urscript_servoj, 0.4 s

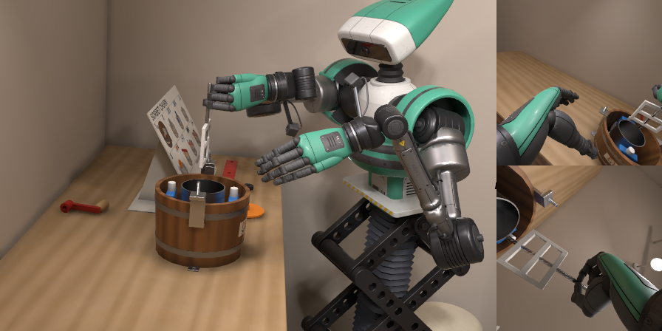R joints 94 -7 -71 84 0 -98 -18, 579 96 355, 72 -69 -12, 68 73 -9, 0, tips 19 37 107, 19 52 109, 7 45 63, -10 43 56, -22 42 51. L joints 21 44 29 123 67 -84 55, 489 331 279, 36 -68 -63, -90 -42 -6, 96, tips 15 12 123, 21 -106 124, 4 -106 125, -13 -107 122, -28 -104 102. Torso joints 235. Base. Camera 1021 1459 645, -36 -89 -29, -93 35 8
servoj([1.6328, -0.1207, -1.2441, 1.4633, -0.0024, -1.7081, -0.3062]) # right
rq_move(255) # right
set_thumb([0.019, 0.037, 0.107]) # right
set_index([0.019, 0.052, 0.109]) # right
set_middle([0.007, 0.045, 0.063]) # right
set_ring([-0.010, 0.043, 0.056]) # right
set_little([-0.022, 0.042, 0.051]) # right
servoj([0.3673, 0.7688, 0.5041, 2.1474, 1.1762, -1.4641, 0.9567]) # left
rq_move(0) # left
set_thumb([0.015, 0.012, 0.123]) # left
set_index([0.021, -0.106, 0.124]) # left
set_middle([0.004, -0.106, 0.125]) # left
set_ring([-0.013, -0.107, 0.122]) # left
set_little([-0.028, -0.104, 0.102]) # left
set_torso([0.235])
set_base([0.000, 0.000, 0.0000])

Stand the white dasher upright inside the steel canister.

servoj([1.6718, -0.1142, -1.3332, 1.4525, 0.0662, -1.6911, -0.2109]) # right
set_thumb([0.020, 0.052, 0.098]) # right
set_index([0.022, 0.037, 0.097]) # right
set_ring([-0.010, 0.042, 0.056]) # right
servoj([0.3634, 0.7661, 0.5066, 2.1472, 1.1765, -1.4632, 0.9535]) # left
set_base([0.000, 0.000, 0.0001])
